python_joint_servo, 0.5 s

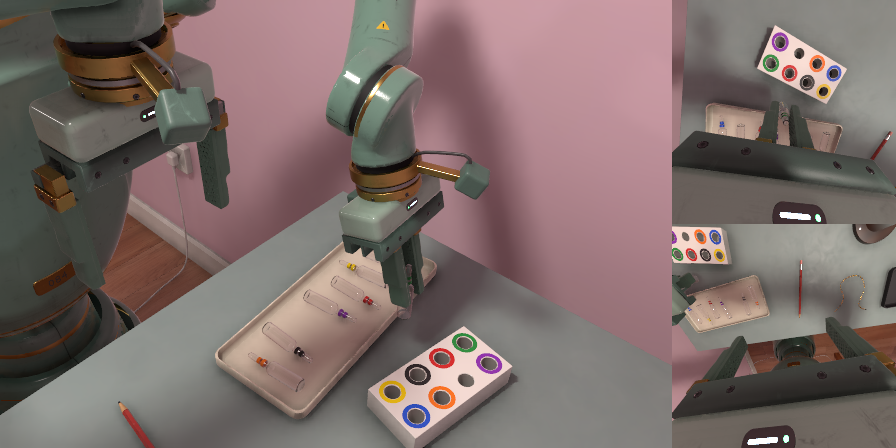R joints 133 16 -95 94 -98 112 -140, 460 -24 266, 0 0 -100, 0 -100 0, 110. L joints -48 145 52 106 112 -68 84, 565 188 101, 27 -1 -96, -1 -100 1, 15. Torso joints 222. Camera 788 -223 561, -48 61 -63, 78 62 1
right.servo_j([2.323, 0.276, -1.650, 1.634, -1.710, 1.963, -2.436])
right.gripper.move(0.110)
left.servo_j([-0.837, 2.528, 0.912, 1.844, 1.956, -1.186, 1.470])
left.gripper.move(0.015)
torso.move(0.222)

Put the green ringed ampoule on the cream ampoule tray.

right.servo_j([2.318, 0.274, -1.653, 1.632, -1.712, 1.959, -2.436])
left.servo_j([-0.876, 2.542, 0.965, 2.133, 1.791, -1.244, 1.853])
left.gripper.move(0.013)
torso.move(0.224)
